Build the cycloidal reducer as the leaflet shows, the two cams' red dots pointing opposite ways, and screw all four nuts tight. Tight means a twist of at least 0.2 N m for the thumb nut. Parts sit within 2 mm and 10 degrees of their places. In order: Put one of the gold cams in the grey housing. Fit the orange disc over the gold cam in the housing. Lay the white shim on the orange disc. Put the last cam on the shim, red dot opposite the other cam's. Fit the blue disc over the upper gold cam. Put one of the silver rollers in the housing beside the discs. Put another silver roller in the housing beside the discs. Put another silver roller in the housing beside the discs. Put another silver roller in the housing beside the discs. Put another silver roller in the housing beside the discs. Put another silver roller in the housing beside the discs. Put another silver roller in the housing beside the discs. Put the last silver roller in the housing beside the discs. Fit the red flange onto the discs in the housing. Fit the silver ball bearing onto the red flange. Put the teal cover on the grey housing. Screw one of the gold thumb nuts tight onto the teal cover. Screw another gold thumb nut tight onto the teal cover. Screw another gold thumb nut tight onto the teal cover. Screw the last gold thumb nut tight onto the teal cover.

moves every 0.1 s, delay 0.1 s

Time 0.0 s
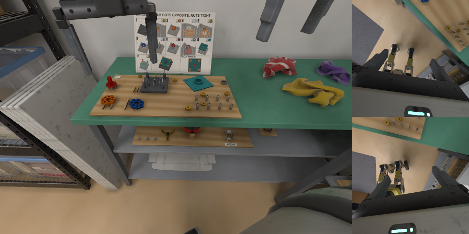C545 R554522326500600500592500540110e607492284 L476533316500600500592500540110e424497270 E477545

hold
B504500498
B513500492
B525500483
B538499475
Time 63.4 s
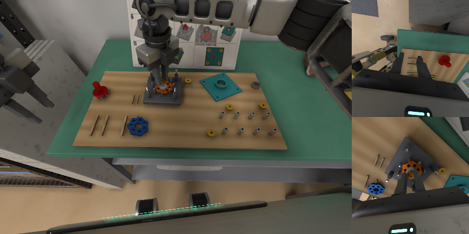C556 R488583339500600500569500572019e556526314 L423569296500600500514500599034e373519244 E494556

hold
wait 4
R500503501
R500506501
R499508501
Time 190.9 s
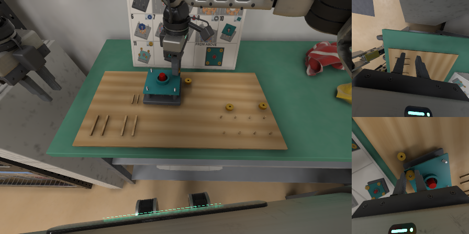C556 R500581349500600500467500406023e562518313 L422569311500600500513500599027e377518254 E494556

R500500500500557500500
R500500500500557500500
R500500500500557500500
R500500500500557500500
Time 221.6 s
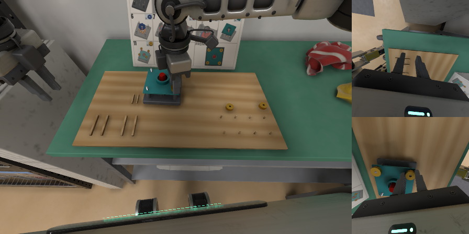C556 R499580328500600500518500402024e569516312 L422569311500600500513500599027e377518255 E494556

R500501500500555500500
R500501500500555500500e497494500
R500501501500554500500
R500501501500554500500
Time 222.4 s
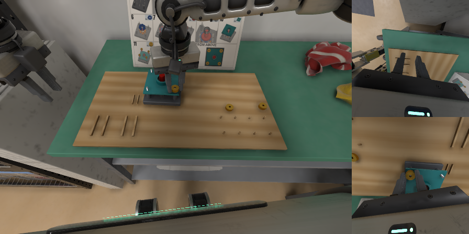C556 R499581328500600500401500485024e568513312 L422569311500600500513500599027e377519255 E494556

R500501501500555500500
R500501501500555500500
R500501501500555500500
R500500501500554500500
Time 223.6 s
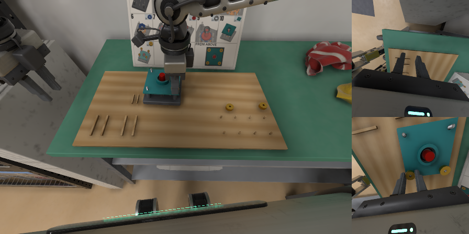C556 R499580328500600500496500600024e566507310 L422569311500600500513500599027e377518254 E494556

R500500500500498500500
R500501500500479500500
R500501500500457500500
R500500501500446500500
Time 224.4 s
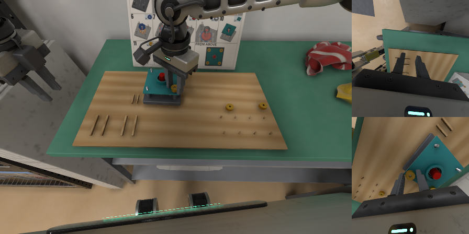C556 R499581328500600500424500565031e567511311 L422569311500600500513500599027e377518254 E494556

R500500500500443500500
R500500500500443500500
R500500500500443500500
R500500500500443500500
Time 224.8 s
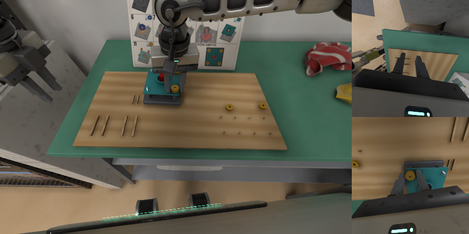C556 R499581328500600500403500477031e568514312 L422569311500600500513500599027e377519255 E494556

R500500500500443500500
R500500500500443500500
R500500500500443500500e500501500
R500501500500443500500
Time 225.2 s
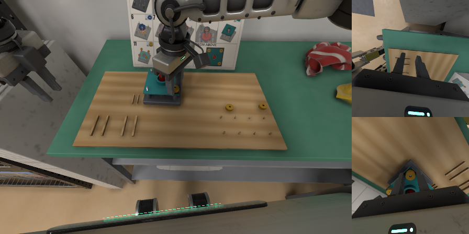C556 R499581328500600500452500412031e568516312 L422569311500600500513500599027e377518254 E494556

R500500500500443500500
R500500500500443500500
R500500500500443500500
R500500500500443500500
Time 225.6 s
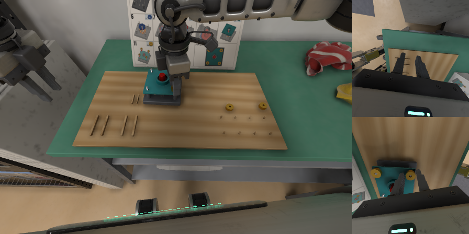C556 R499581328500600500534500406031e569517312 L422569311500600500513500599027e377518254 E494556

R500500500500443500500
R500500500500443500500
R500500500500444500500e500500500
R500500500500444500500
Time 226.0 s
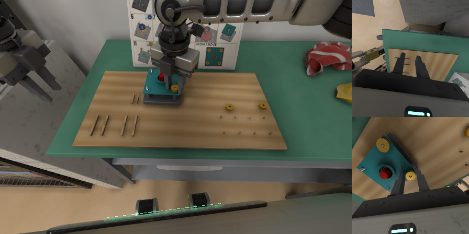C556 R499581328500600500593500462031e569519312 L422569311500600500513500599027e377518254 E494556

R500500500500443500500
R500500500500443500500
R500500500500443500500
R500500500500443500500
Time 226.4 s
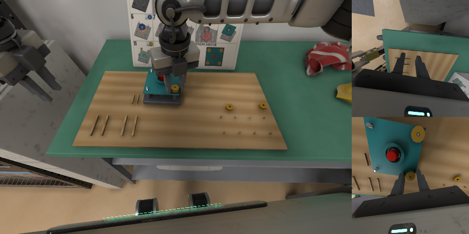C556 R499581328500600500594500533031e569520312 L422569311500600500513500599027e377518254 E494556

R500500500500445500500
R500500501500464500500
R500500500501486500469
R500500500501497500500
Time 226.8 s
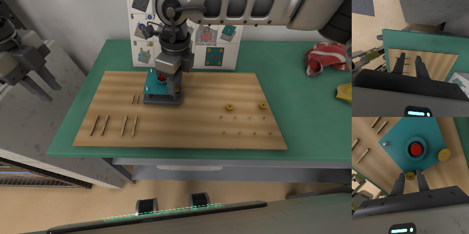C556 R499581328499600500540501592031e569522312 L422569311500600500513500599027e377518254 E494556

hold
hold
R500500500500503499500
R500500500500521499500e498495500
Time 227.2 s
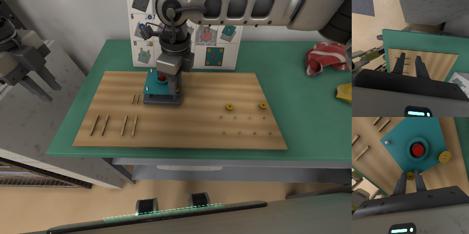C556 R499581328499600500537500593022e570522312 L422569311500600500513500599027e377518254 E494556

R500500500500543500500
R500500500500554500500
R500500500500557500500
R500500500500557500500
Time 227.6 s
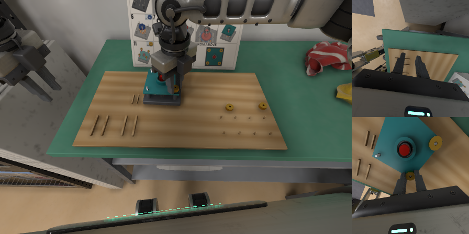C556 R499581328500600500571500570022e569520312 L422569311500600500513500599027e377518254 E494556

R500500500500557500500e498496500
R500500500500557500500
R500500500500557500500
R500500500500557500500
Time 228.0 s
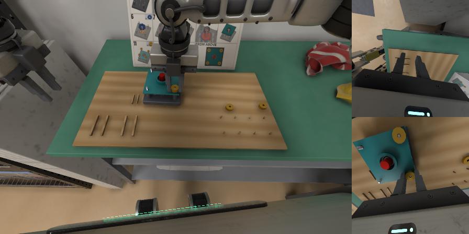C556 R499581328500600500600500494022e569519312 L422569311500600500513500599027e377518254 E494556

R500500500500557500500e500493499
R500500500500557500500
R500500500500557500500
R500499500500557500500
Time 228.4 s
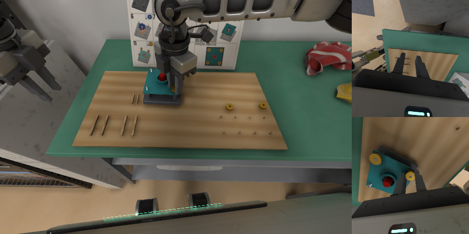C556 R499581328500600500562500422022e569517312 L422569311500600500513500599027e377518254 E494556

R500499500500557500500
R500499500500557500500
R500499500500557500500
R500499500500557500500
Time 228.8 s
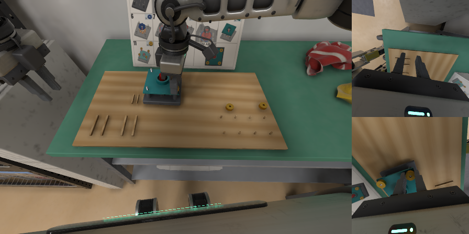C556 R499581328500600500474500404022e568516312 L422569311500600500513500599027e377518254 E494556

R500499501500557500500e499492499
R500499501500557500500
R500499501500558500500
R500499501500558500500
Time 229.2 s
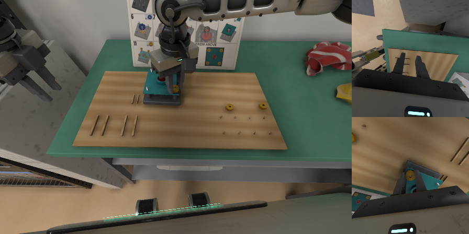C556 R499581328500600500416500446022e568514312 L422569311500600500513500599027e377518254 E494556

R500499501500557500500
R500499501500557500500
R500499501500557500500
R500499501500557500500e497489498
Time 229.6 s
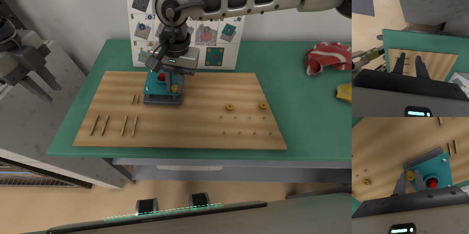C556 R499581328500600500404500527022e568512311 L422569311500600500513500599027e377518255 E494556

R500499501500557500500
R500499501500557500500
R500499501500555500500
R500499501500536500500
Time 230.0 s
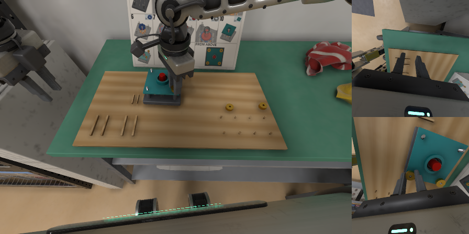C556 R499581328499600500455500589022e567508311 L422569311500600500513500599027e377518255 E494556

R500499500500514500500
hold
hold
hold
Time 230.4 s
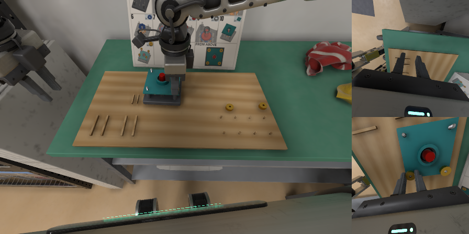C556 R499581328500600500496500600022e566507310 L422569311500600500513500599027e377518254 E494556

hold
hold
R500498501
hold
hold
R500498501500500500514
R500498501500500500509
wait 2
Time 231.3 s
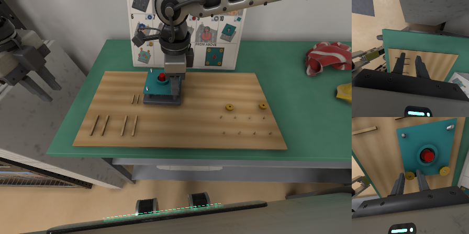C556 R499581328499600500496500600031e566507310 L422569311500600500513500599027e377518254 E494556

hold
R500500499500484500500
R500500499500461500500
R501501500500447500500
R500501500500443500500
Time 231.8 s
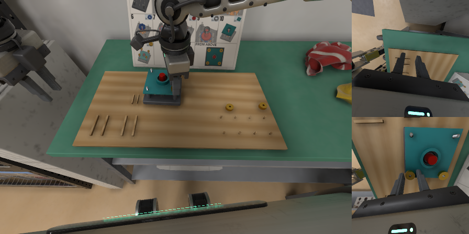C556 R499580328499600500480500598031e567508310 L422569311500600500513500599027e377518254 E494556

R500500500500443500500
R500500500500443500500
R500500500500443500500
R500500500500443500500
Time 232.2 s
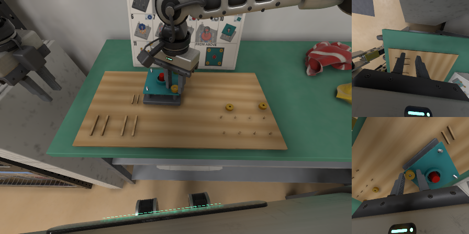C556 R499581328500600499409500542031e568512311 L422569311500600500513500599027e377518254 E494556

R500500500500443500500e499504501
R500500500500443500500
R500500500500443500500
R500500500500443500500
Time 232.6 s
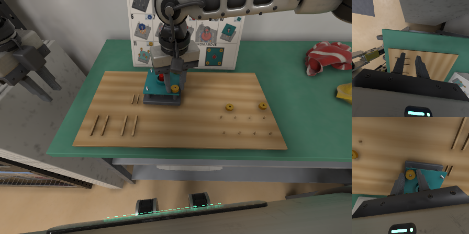C556 R499581328500600499408500461031e568514312 L422569311500600500513500599027e377518254 E494556

R500500500500443500500
R500500500500443501500e501501500
R500500500500443501500
R500500500500443500500
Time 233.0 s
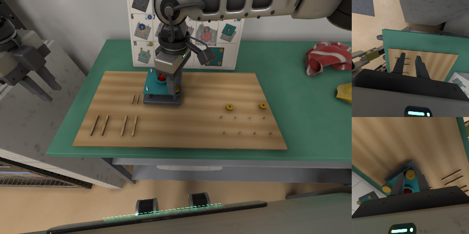C556 R499581328501600500458500409031e568516312 L422569311500600500513500599027e377518254 E494556

R500500500500443500500
R500500500500443500500
R500500500500443500500
R500500500500443500500
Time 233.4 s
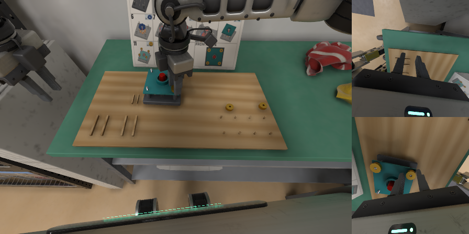C556 R499581328500600500549500413031e569518312 L422569311500600500513500599027e377518254 E494556

R500500500500444500500
R500500500500443500500e501501500
R500500500500443500500
R500500500500443500500
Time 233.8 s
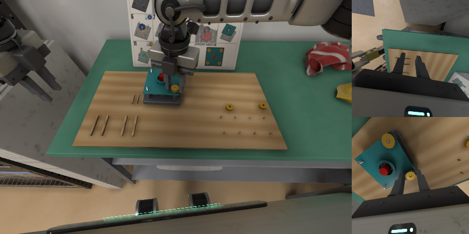C556 R499581328500600500597500478031e569519312 L422569311500600500513500599027e377518254 E494556

R500501500500443500500
R500500500500444500500
R500500500500460500500
R500500500500482500469
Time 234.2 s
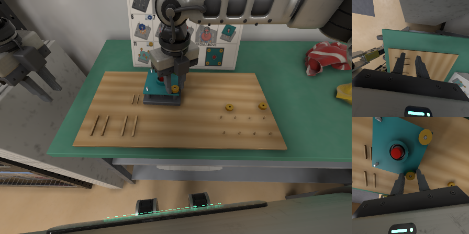C556 R499581328500600500582500557031e569521312 L422569311500600500513500599027e377518254 E494556

hold
hold
hold
hold
R500500500500516500500
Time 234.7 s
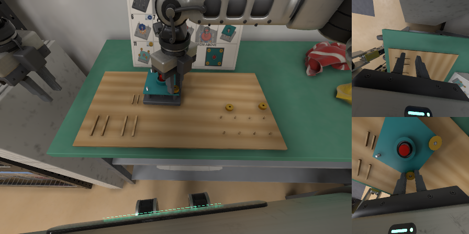C556 R499581328500600500572500569022e569521312 L422569311500600500513500599027e377518254 E494556

R500500500500539500500e498496500
R500500500500553500500
R500500500500557500500
R500500500500557500500
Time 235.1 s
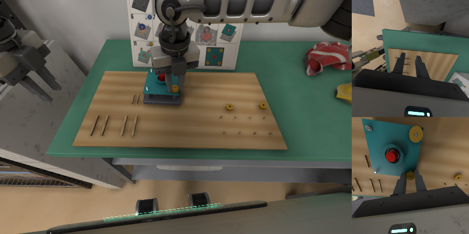C556 R499581328500600500598500519022e569520312 L422569311500600500513500599027e377518254 E494556

R500500500500557500500
R500500500500557500500e498495500
R500500500500557500500
R500500500500557500500
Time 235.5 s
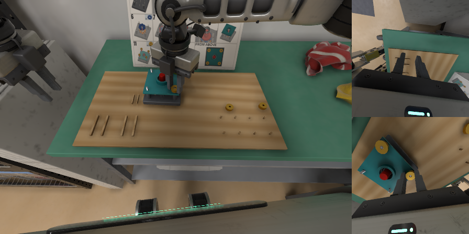C556 R499581328500600500586500448022e569519312 L422569311500600500513500599027e377518254 E494556

R500500500500557500500
R500499500500557500500e499493499
R499499500500557500500
R499499500500557500500
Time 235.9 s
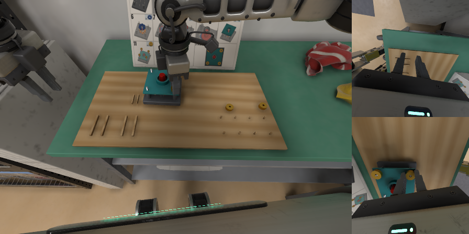C556 R499581328500600500509500400022e569517312 L422569311500600500513500599027e377518254 E494556

R499499501500557500500
R499499501500557500500
R499499501500557500500
R499499501500557500500
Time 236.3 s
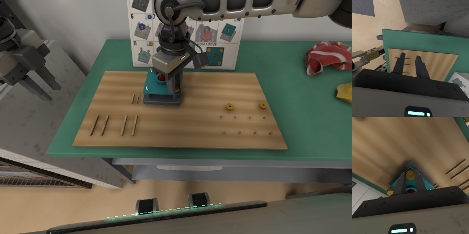C556 R499581328501600499432500427022e568515312 L422569311500600500513500599027e377518255 E494556

R500499501501557500500e499492499
R500499501501558500500
R500499501501558500500
R500499501500557500500
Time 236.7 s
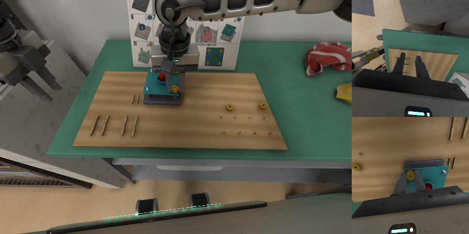C556 R499581328500600499400500491022e568513311 L422569311500600500513500599027e377518255 E494556

R500499501500557500500
R500499501500557500500e498490498
R500499501500557500500
R500499501500557499500
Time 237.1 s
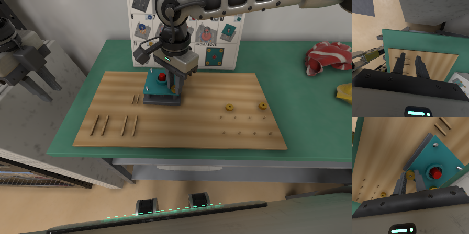C556 R499581328499600500434500576022e568511311 L422569311500600500513500599027e377518255 E494556

R500499501500556499500
R500499501500540500500
R501499501500518500500
hold
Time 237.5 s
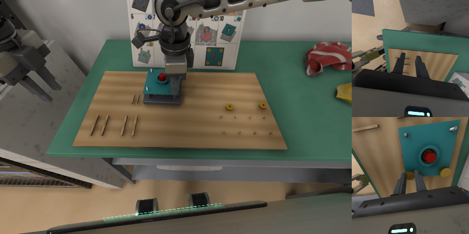C556 R499581328500600500493500600022e567508310 L422569311500600500513500599027e377518254 E494556

hold
hold
R500499501500500500514
R500499501500500500509
hold
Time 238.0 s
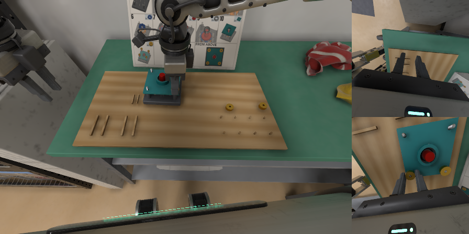C556 R499581328500600500496500600025e567508310 L422569311500600500513500599027e377518254 E494556

hold
R501500499500489500500
R501501499500468500500
R500501500500451500500
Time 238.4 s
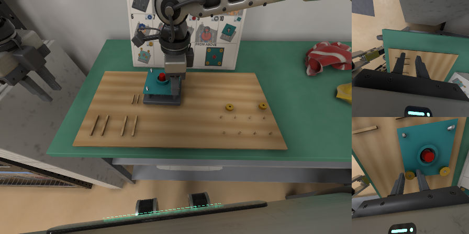C556 R499581328500600500491500600031e567508310 L422569311500600500513500599027e377518254 E494556

R500501500500444500500
R500500500500443500500
R500500500500443500500
R500500500500443500500
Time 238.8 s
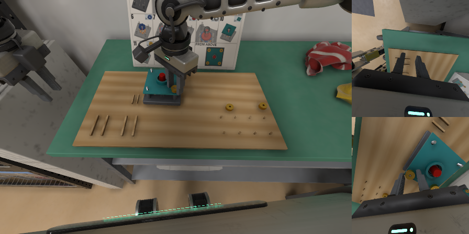C556 R499581328500600500424500565031e568511311 L422569311500600500513500599027e377518254 E494556

R500500500500443500500e500504501
R500500500500443500500
R500500500500443500500
R500500500500443500500
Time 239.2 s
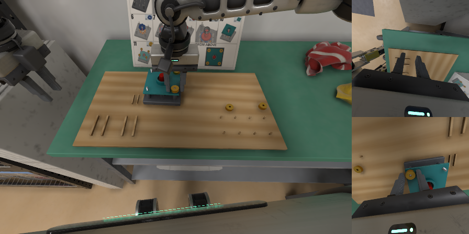C556 R499581328500600499401500487031e568514312 L422569311500600500513500599027e377518254 E494556

R500500500500443500500
R500500500500443501500
R500500500500443501500e501502500
R500501500500443500500
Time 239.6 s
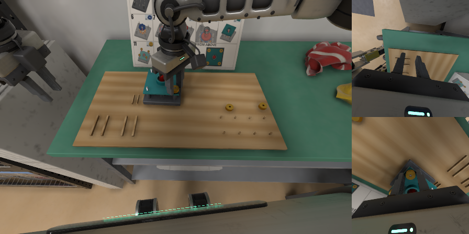C556 R499581328500600500443500418031e568516312 L422569311500600500513500599027e377518254 E494556

R500500500500443500500
R500500500500443500500
R500500500500443500500
R500500500500443500500
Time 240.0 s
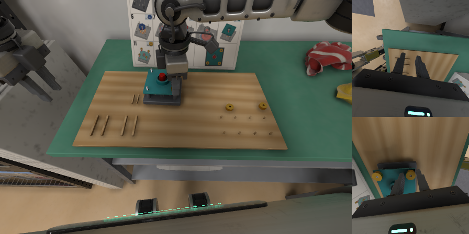C556 R499581328500600500523500403031e569517312 L422569311500600500513500599027e377518254 E494556

R500500500500443500500
R500500500500443500500e500500500
R500500500500443500500
R500500500500443500500
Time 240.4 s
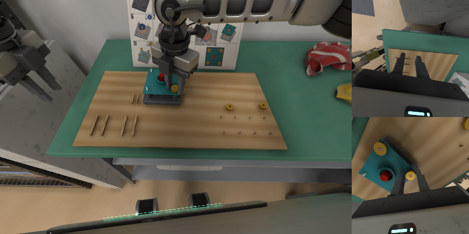C556 R499581328500600500588500452031e569519312 L422569311500600500513500599027e377518254 E494556

R500500500500443500500
R500500500500443500500
R500500500500443500500
R500500500500454500500
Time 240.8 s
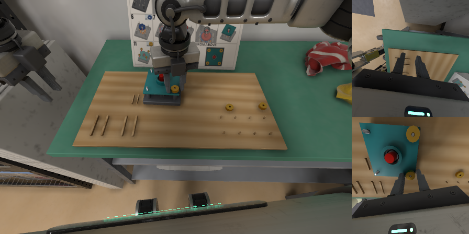C556 R499581328500600500594500533031e569520312 L422569311500600500513500599027e377518254 E494556

R500500500500475500500
R500500500500492500469
hold
hold
